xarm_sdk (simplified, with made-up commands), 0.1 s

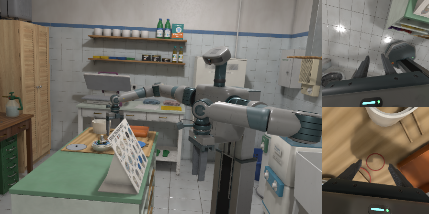R 411 -740 48, 0 0 -100, -97 -25 0, 104. L 437 393 200, 0 0 -100, -17 -99 0, 44. Base. Camera 1033 1199 640, -45 -87 -18, -89 45 5
right.set_servo_cartesian([410.6, -739.8, 48.2, -179.9, 0.1, -75.3])
right.set_gripper_position(688)
left.set_servo_cartesian([436.9, 392.6, 200.4, -179.8, 0.1, -9.9])
left.set_gripper_position(295)
base.move(0.0, 0.0, 0.0)

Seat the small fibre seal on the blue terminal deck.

right.set_servo_cartesian([409.5, -739.4, 27.2, -179.9, 0.1, -75.2])
right.set_gripper_position(654)
left.set_servo_cartesian([436.9, 392.5, 200.5, -179.8, 0.2, -9.9])
